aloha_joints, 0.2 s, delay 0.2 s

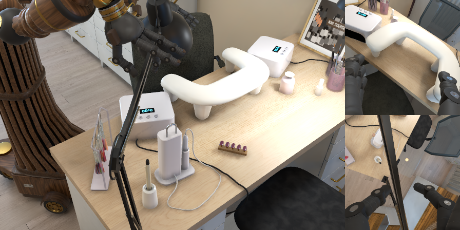R joints 47 50 74 44 -103 -4, 626 -618 527, 39 -4 -92, 91 -16 39, 40, tips 0 -30 145, 23 102 129, 0 28 147, -23 103 129. L joints 7 1 91 29 -47 72, 668 165 240, 77 -34 -54, -26 -94 23, 126, tips 0 76 145, 23 -74 147, 0 -74 147, -23 -74 147. Torso joints 925. Camera 794 -1388 1041, -10 76 -64, 99 12 0
[0.126, 0.022, 1.590, 0.507, -0.818, 1.265, 1.00, 0.000, 0.076, 0.145, 0.023, -0.074, 0.147, 0.000, -0.074, 0.147, -0.023, -0.074, 0.147, 0.812, 0.879, 1.292, 0.770, -1.791, -0.069, 0.32, 0.000, -0.030, 0.145, 0.023, 0.102, 0.129, 0.000, 0.028, 0.147, -0.023, 0.103, 0.129, 0.925]

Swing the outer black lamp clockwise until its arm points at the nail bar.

[0.125, 0.022, 1.590, 0.507, -0.818, 1.265, 1.00, 0.000, 0.076, 0.145, 0.023, -0.074, 0.147, 0.000, -0.074, 0.147, -0.023, -0.074, 0.147, 0.769, 0.881, 1.295, 0.779, -1.748, -0.065, 0.32, 0.000, -0.030, 0.145, 0.023, 0.102, 0.130, 0.000, 0.027, 0.147, -0.023, 0.102, 0.129, 0.925]
